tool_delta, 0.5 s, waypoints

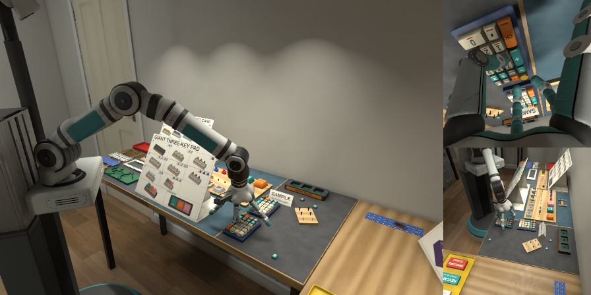R 64 592 883, 7 98 18, 35 -20 92, 52, tips 0 -34 146, 111 -35 131, 20 27 147, -20 27 147, -113 -37 129. Base. Camera 644, -1 34 94, 100 2 0

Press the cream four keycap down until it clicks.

R503489518500500500501t500500500i503499497m500500500r500500500l499500500
